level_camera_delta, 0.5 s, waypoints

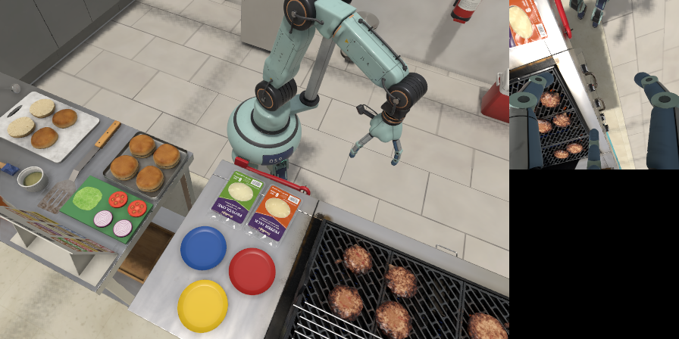R 424 816 619, 4 100 4, 95 -5 30, 131, tips 0 -74 148, 64 37 148, -64 37 148. Base. Camera 1121, 5 84 54, 100 -5 0

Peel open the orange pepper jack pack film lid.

R433532475519532478496t500503498i497499499m503499499 B500500500
